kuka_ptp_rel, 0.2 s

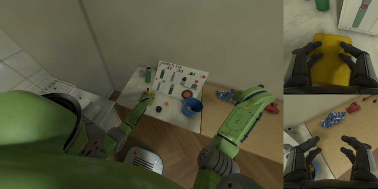R joints 20 -20 88 49 145 88 -105, 610 -430 291, 60 -37 -71, -53 -85 0, 56, tips 18 -36 147, 18 36 146, -18 35 146, -18 -35 146. L joints -11 -19 47 59 -6 -53 132, 614 151 28, 70 10 -70, 15 -99 0, 45, tips 18 31 147, 18 -31 146, -18 -30 147, -18 32 147. Torso joints 739. Base. Camera 104 23 795, 54 20 -82, 35 -94 0

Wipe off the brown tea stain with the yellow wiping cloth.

R: PTP_REL {A1 0.05, A2 0.37, A3 -0.23, A4 -0.28, A5 0.08, A6 -0.10, A7 0.01}
R: GRIP(55.9)
L: PTP_REL {A1 -2.94, A2 -6.53, A3 1.58, A4 5.08, A5 -2.02, A6 -1.45, A7 4.13}
L: GRIP(45.1)
